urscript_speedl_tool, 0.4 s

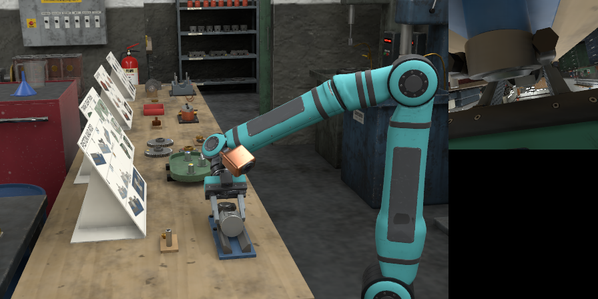R 4 552 1310, 11 57 -82, 99 1 14, 57. Base. Camera 603, 0 27 96, 100 2 0

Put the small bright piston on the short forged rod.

speedl(in_tool([0.000, -0.001, 0.000, 0.00, 0.00, 0.00]), a=5)
rq_move(78)
set_base([0.000, 0.000, 0.000])
